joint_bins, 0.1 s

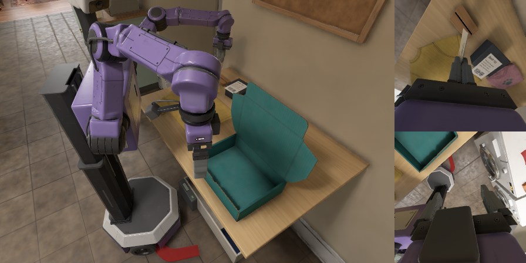R joints 169 -21 -57 99 58 -113 -19, 334 -436 380, 0 0 -100, 0 -100 0, 94. L joints 131 47 45 72 86 107 40, 572 387 188, -2 0 -100, 87 -50 -2, 5. Torso joints 718. Base. Camera 294 -770 795, 9 70 -71, 99 -12 0

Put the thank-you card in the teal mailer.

128 128 128 128 128 128 128 255 130 129 129 135 128 127 119 15 128 128 128 128
